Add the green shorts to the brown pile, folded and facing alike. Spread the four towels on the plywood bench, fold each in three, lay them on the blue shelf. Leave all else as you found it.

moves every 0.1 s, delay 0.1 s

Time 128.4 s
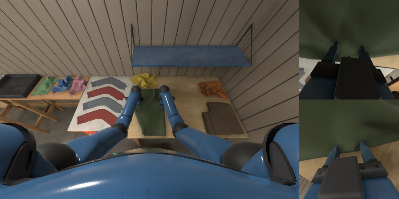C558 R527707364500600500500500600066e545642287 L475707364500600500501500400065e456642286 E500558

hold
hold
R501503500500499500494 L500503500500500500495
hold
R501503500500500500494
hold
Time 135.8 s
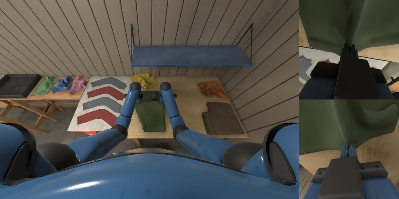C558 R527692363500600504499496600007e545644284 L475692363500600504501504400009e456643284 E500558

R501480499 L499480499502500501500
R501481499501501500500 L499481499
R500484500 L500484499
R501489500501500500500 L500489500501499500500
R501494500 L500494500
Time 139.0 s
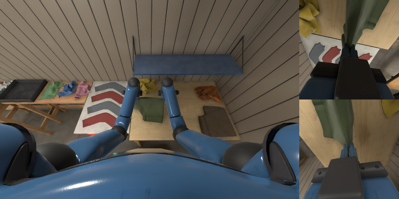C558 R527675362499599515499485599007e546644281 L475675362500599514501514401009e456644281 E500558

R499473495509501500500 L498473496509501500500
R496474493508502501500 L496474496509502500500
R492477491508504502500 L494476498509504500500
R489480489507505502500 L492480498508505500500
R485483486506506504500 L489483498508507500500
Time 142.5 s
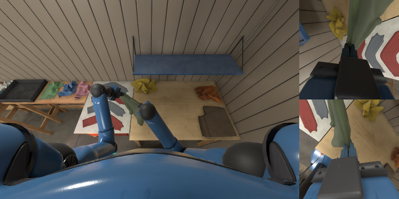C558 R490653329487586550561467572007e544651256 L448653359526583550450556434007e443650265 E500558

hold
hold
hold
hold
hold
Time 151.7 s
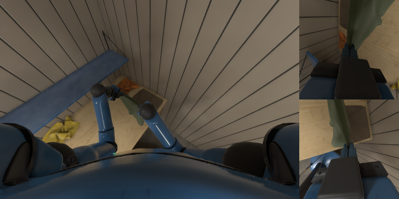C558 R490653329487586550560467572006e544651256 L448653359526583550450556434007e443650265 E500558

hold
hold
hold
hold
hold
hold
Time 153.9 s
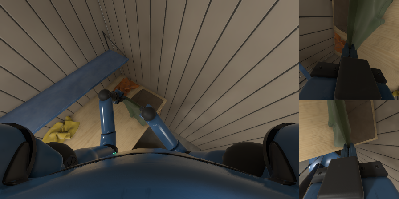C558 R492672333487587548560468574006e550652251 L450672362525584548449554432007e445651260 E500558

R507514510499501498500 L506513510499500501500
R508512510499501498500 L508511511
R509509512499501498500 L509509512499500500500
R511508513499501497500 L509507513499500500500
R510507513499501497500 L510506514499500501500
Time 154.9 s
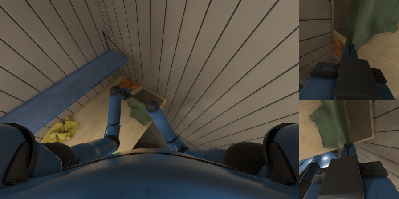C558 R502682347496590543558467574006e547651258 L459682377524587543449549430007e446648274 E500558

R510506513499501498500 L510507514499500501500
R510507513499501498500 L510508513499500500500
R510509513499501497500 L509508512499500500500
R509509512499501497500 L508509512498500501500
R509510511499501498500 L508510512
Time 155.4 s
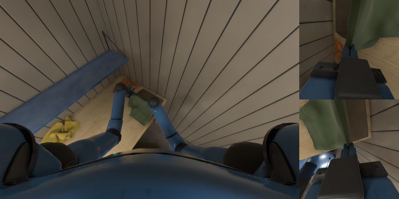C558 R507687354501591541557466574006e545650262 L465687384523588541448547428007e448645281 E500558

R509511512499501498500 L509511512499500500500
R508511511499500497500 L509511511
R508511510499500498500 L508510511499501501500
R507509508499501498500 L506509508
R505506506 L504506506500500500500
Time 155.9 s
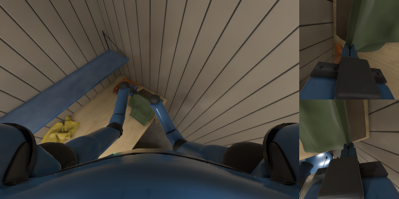C558 R512693360505592539556465575006e544649267 L469693391523589539448545428007e450641288 E500558

R503503503
hold
R500499499 L500499500
hold
hold
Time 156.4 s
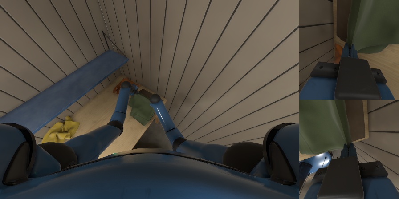C558 R513695362506592539557465575006e544649268 L470695392523589539448545427007e450641289 E500558

hold
R500499499 L499499499
R498499498 L498499497 B502500499
R497500496 L497499495 B504499497
R496500494500499500500 L495500494500499500500 B506499496
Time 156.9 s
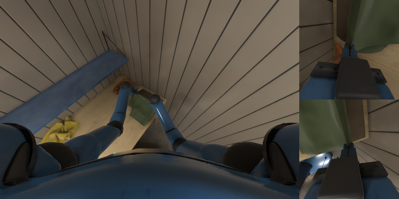C558 R512694361506592539557465574006e544649267 L470694391523589539448545427007e450642288 E500558

R496500493 L494501493 B507499496
R494500492 L493500490 B509498495
R493500490499499500500 L491500488500499500500 B511497494
R492499488 L490500487 B512498494
R491500487500499500500 L490500486500498500500 B513498493
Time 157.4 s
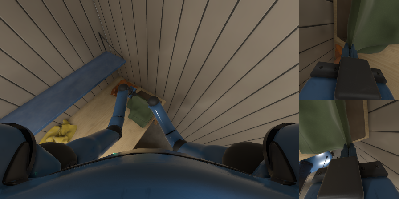C558 R508694356505592538555465576006e544650264 L465695385522589539449545426007e448645282 E500558

R491500486500498500500 L489500484 B514497492
R491500486500498500500 L489500483499499501500 B515497492
R490499486 L489500483499498501500 B516497492
R491500485500499500500 L489500483500498500500 B516497492
R491500485500498500500 L489500484 B515497492
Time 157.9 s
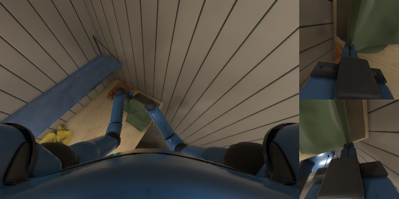C558 R503695348504592539553465577006e545651259 L459695375520589540452545424007e447648272 E500558

R490500485 L489499483500499500500 B515497491
R491500486500499500500 L489499483500498500500 B514497492
R492499487500499500500 L490500484 B513497493
R493499488500499500500 L491499486500499500500 B512498493
R494500488500499500500 L492499487 B512498494
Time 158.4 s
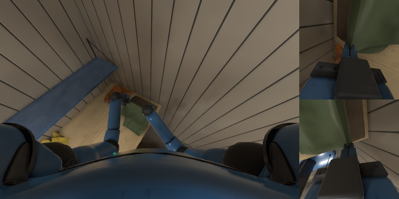C558 R498695340503592539550465579006e546651255 L453694366520589540454545423007e445650263 E500558

R494500490500499500500 L493500489500499500500 B510498495
R495499492 L494500491 B508498495
R497499493 L496499493 B506499496
R498500495500499500500 L498499494 B505499498
R498500497 L498499496
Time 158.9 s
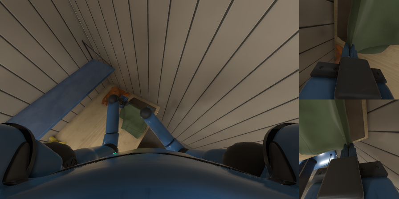C558 R496695337502592539549465580006e547652254 L451695362519589541455545423007e445651259 E500558

L499499499500499500500
R500499499
hold
L500500500
L500500500
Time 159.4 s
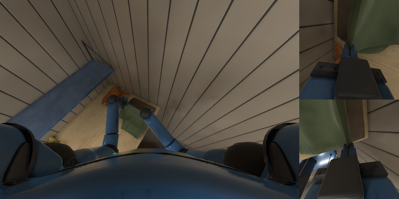C558 R496695336502592539549465580006e547652254 L451695362519589541456545422007e446651259 E500558

hold
hold
hold
R502502502 L502502502
R504505505500500499500 L504505505
R506509509499501498500 L506509509499500500500
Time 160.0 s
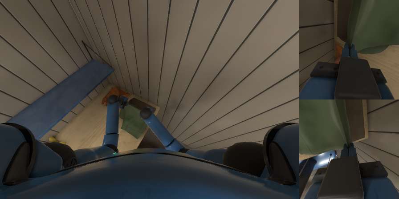C558 R496695337503592539549465580006e547652255 L451695363519589541456545422007e446651260 E500558

R507511512499501497500 L507511512
R508512513499501497500 L507512513498501501500
R508512512499501498500 L507512513
R509512512499501498500 L508512512499500500500
R508512512499500498500 L508512511499500500500
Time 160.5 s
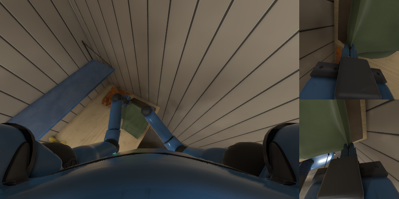C558 R500702343507593537548464580006e545651259 L455702369519591538455542421007e446649267 E500558

R508512512499500497500 L508512512
R508512512499501497500 L507512512499500500500
R508513512499501497500 L507512513498500500500
R508512513 L507512512
R508512512500501498500 L508512512
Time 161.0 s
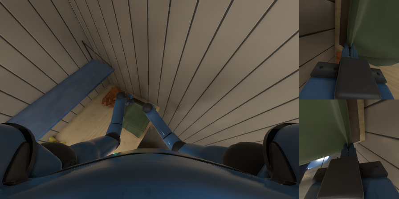C558 R505709351512593535547464581006e542650265 L459709376519592535455540420007e447647277 E500558

R507512512499501497500 L508512512499500501500
R508513512 L507512512
R507512513500500498500 L507512513499501500500
R507513512499501498500 L507513513
R507512512499501498500 L507512512499500500500
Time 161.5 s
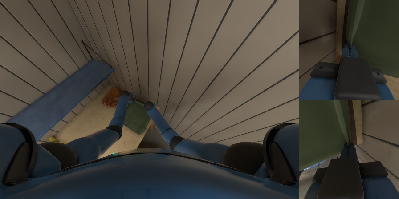C558 R508716358516593533546463581006e539647272 L463716383519592533454538420007e449642287 E500558

R507512510 L506512510
R507512508500500498500 L505512508
R506512506 L503512506
hold
L502512504
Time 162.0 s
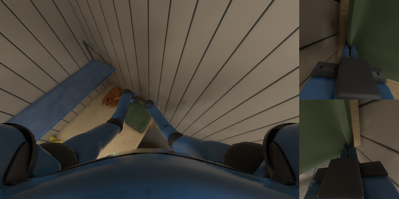C558 R510718363517593534546462580007e538646277 L465718389518593533454538420007e450639295 E500558

hold
hold
hold
hold
hold
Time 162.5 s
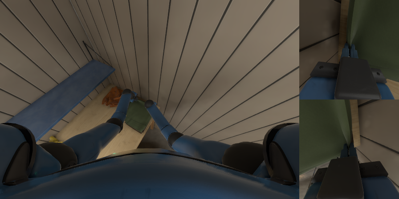C558 R510718363517593534546462580007e538646277 L465718389518593533454538420007e450639295 E500558

hold
hold
hold
hold
hold
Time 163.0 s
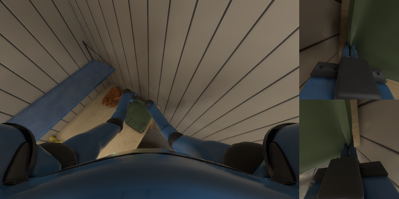C558 R510718363518593534546462580007e538646277 L466718389518592533454538420007e450639295 E500558

hold
hold
hold
hold
hold
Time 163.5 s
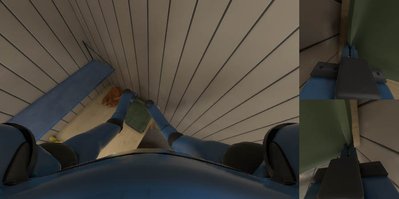C558 R510718363518592534546462580007e538646277 L466718389519592533454538420007e450639295 E500558

hold
hold
hold
hold
hold
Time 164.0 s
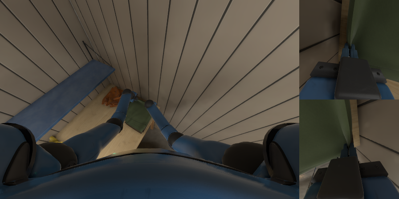C558 R510718363518592534546462580007e538646277 L466718389519592533454538420007e450639295 E500558

hold
hold
hold
hold
hold
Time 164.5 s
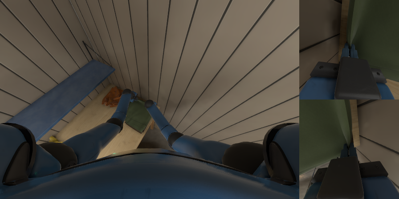C558 R510718363518592534546462580007e538646277 L466718389519592533454538420007e450639295 E500558

R504507502498500499500 L499508501
R504504503498501498519 L499505501498500500519
R504504503498501498500
L500505501
hold
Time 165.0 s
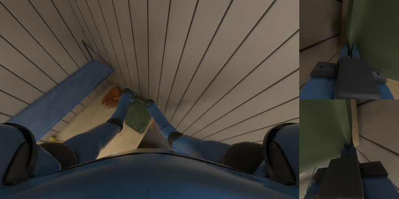C558 R511717362519593532546463581018e538646276 L466717388519593533454538420025e450639293 E500558

hold
hold
hold
R501505500500500499500 L499506499500500499500
R503505502501500499500 L501506501501500499500
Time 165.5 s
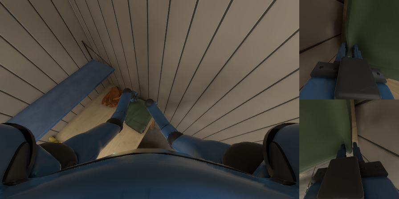C558 R511717363520592533546462580025e538646276 L466717389519592533454539420025e450639293 E500558

R504504504501500498500 L502505503
R505504506501500498500 L503505505501500499500
R505504508501500498500 L504505507502500499500
R505502508502500498500 L504503507502500499500
R504497506 L503498505
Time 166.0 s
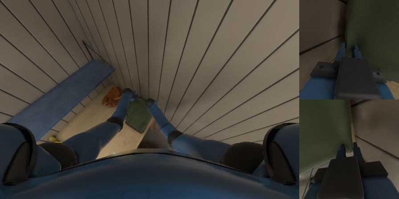C558 R513717366522591535545459579026e538645277 L468717391521591536455542421026e450638295 E500558

R502492503501500500504 L501492502500500499504
R499486499 L499486498
R497479494500500499510 L497480494501500500510
R494472488 L494473489
R491468483500500500516 L491468484500500500514
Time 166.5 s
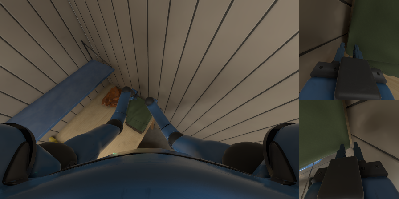C558 R512707363522591536545458579036e539647273 L466707389521591537455542421036e449641288 E500558

R488469479 L488469479
R487473478500500500506 L487473477500500500506
R489481480 L489480480
R491487485 L491487485
R495494492 L495495492499500500500
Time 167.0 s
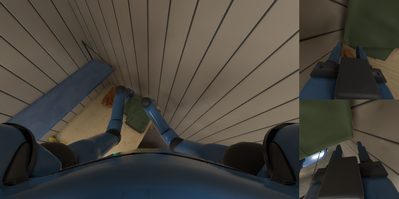C558 R506694353522591536545458579050e540649267 L460694379521590537455543421050e447647277 E500558

hold
L500500500
R500500500
E502499
E519496
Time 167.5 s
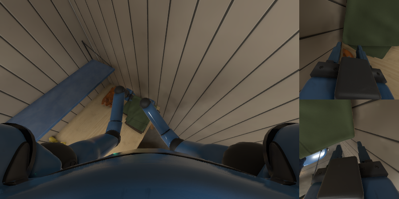C558 R506694352522591536545458579050e539649266 L460694378521591536455542421050e447647277 E500558

E548490
E577484
E593480
E587481
E562487
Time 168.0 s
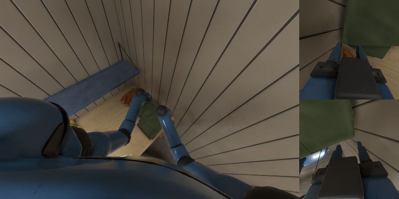C553 R553695339534591524573458554050e550650247 L522695380534591525427542446050e469648293 E524553

hold
hold
hold
hold
hold
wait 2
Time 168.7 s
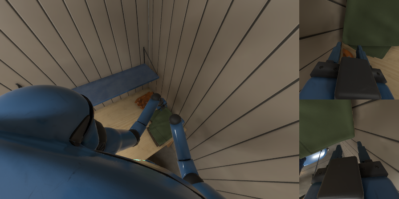C552 R561696334536591521577458548050e551650243 L533696378536591522423542451050e474649295 E528552

B500500503
B500500510
B500499519
B499498529
B499498538
B499498545
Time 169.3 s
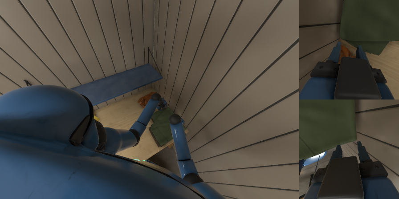C552 R561696334536591521577458549050e550650243 L533696378536591522423542451050e472648295 E528552

B500498553
B499497560
B499497565
B499496570
B500496575
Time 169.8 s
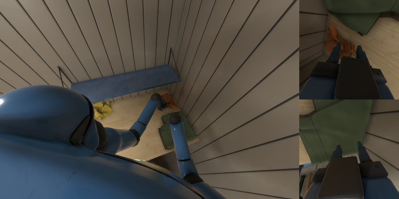C552 R561696334536591521577458548050e550650244 L533696378536591522423542451050e472648294 E528552

B499496578
B499497578
B499496579
B499496579
B499496579
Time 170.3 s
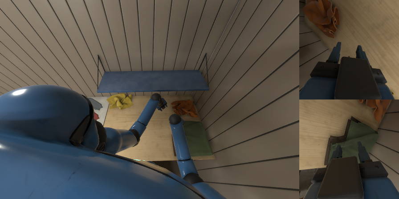C552 R561696334536591521577458549050e550650244 L533696378536591522423542451050e472649294 E528552

B499497575
B499497571
B499497566
B499497561
B499497555
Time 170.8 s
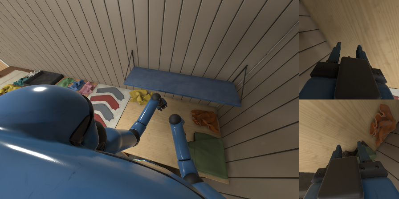C552 R561696334536591521577458548050e550650244 L533696378536591522423542451050e472649294 E528552

B500497547
B500498539
B500499530
B499499521
B499499512
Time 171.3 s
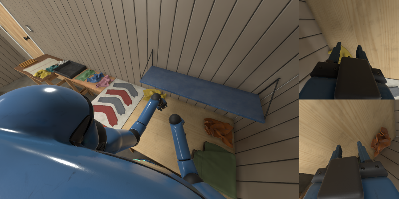C552 R561696334536591521577458548050e551650243 L533696378536591522423542451050e473649295 E528552

hold
hold
hold
hold
hold
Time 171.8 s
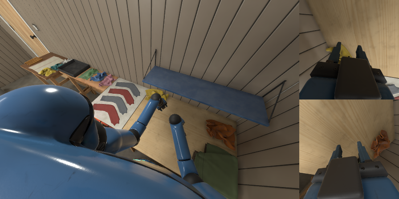C552 R561696334536591521577458548050e550650243 L533696378536591522423542451050e474649295 E528552

hold
hold
E494501
E474505
E444512
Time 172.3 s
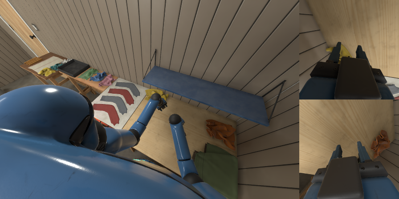C552 R560696335536591522576458550050e551650244 L531696379535591522424542450050e473648295 E527552

E417518
E406520
E418517
E447511
hold
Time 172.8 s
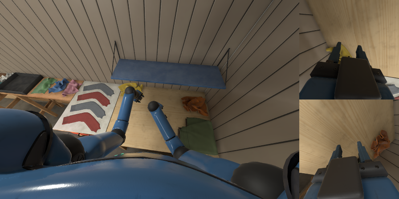C557 R513694351524591535549458576050e541649264 L469694380523591535451542424050e450647280 E503557

hold
hold
hold
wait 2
R500500500 L500500500
R500505500e500505500 L500505500e500505500
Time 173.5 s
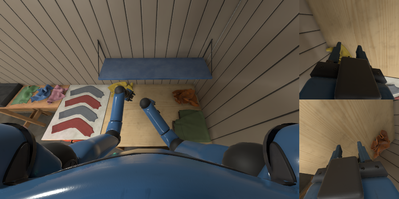C558 R506694352522591536545458579050e540649267 L460694378521591536455542421050e447647277 E500558

R500512500e500513500 L500512500e500513500
R500520500e500519500 L500520500e500519500
R500525500e500521499 L500525500e500521499
R500525500e500521499 L500525500e500521499
R500522499e500521500 L500522499e500521500
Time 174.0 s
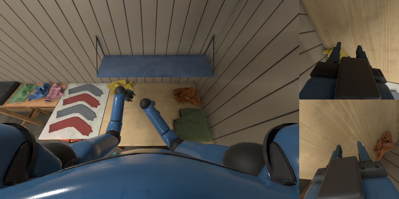C558 R506696352522591536545458579050e540649266 L460696378521591536455542421050e447647277 E500558

R500519499e500521500 L500519499e500521500
R500514500e500520500 L500514500e500520500
R500506500e500513501 L500506500e500513501
R500501500
hold
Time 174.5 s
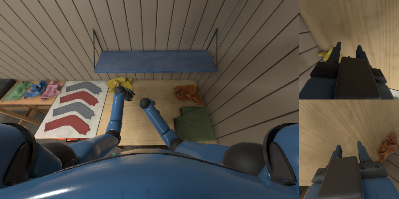C558 R506693352522591536545458579050e540649266 L460693378521591536455542421050e447647277 E500558

hold
hold
R507499504500503502500 L498499495499497500500
R515498509501506504497 L496496489498493499500
R524497514502509506500 L494494482497489498500
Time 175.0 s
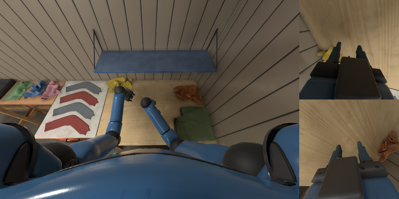C558 R509693354521591535550459577050e541649267 L459693375520591536460541418050e447647275 E500558

R530496517502511507500 L492492478496485498500
R533495518501512508500 L491492476495484498500
R533495519502512508500 L491492475494485498500
R532496519502512507500 L491493476494485498500
R531496519502512507497 L490493476495484498500
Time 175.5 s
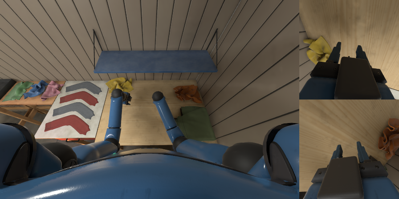C558 R528691365515593534573467560044e545648270 L454688361513594532490533406050e447650265 E500558

R531497518502512507500 L490493475495484498500
R530498517501511507500 L491493475495484498500
R529498516501510507500 L491494476496485498500
R528500516501510507500 L491495476496485498500
R526501515501509506500 L491496475496484498500
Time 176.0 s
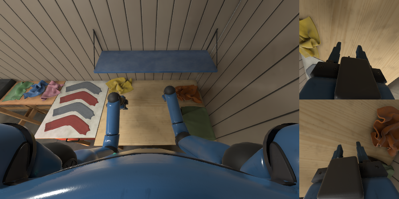C558 R543690374509594533586476545044e550647276 L449685349508596528517526405050e446652256 E500558

R525502514502508505497 L490496476497484498500
R523504512501507505497 L490497475497484498500
R522505512501506505500 L490498475497484498500
R521505512501506504497 L490499475497484498500
R520506511500506504500 L490499475498484498500
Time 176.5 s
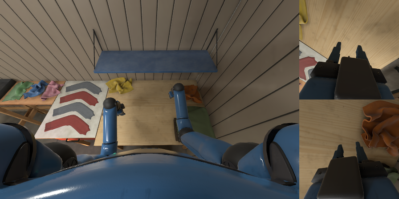C558 R556693381504594534593484532041e554645282 L444683335504597525547520414050e447652245 E500558

R520507510500505504500 L490500475498484498500
R519508509501505504500 L490500475498484498500
R519507510501505503500 L490500475498484498500
R518507510500504503500 L491500476497484499500
R515506507500503503500 L492500481498487499500
